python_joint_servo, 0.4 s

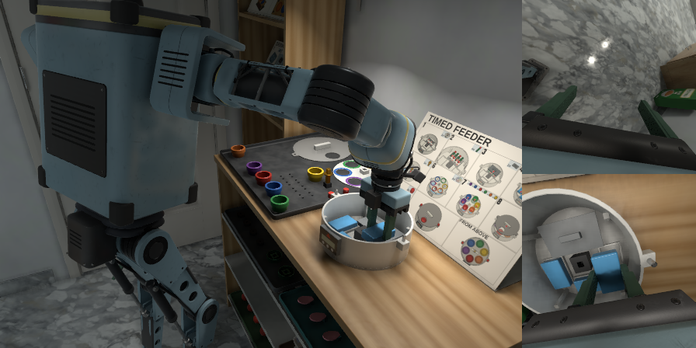R joints 79 107 -100 108 85 -57 -153, 211 -603 879, -2 -1 -100, -42 -91 2, 41. L joints 30 18 -119 36 -91 45 -122, -16 321 458, -62 17 -76, -26 87 41, 110. Torso joints 494. Base. Camera -585 -829 1454, 71 52 -47, 58 -81 -1
right.servo_j([1.386, 1.866, -1.754, 1.890, 1.486, -1.000, -2.666])
right.gripper.move(0.041)
left.servo_j([0.519, 0.322, -2.078, 0.634, -1.591, 0.783, -2.121])
left.gripper.move(0.110)
torso.move(0.494)
base.move(0.000, 0.000, 0.000)

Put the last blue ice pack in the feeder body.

right.servo_j([1.365, 1.835, -1.789, 1.868, 1.466, -0.940, -2.657])
right.gripper.move(0.035)
left.servo_j([0.518, 0.320, -2.077, 0.631, -1.590, 0.784, -2.123])
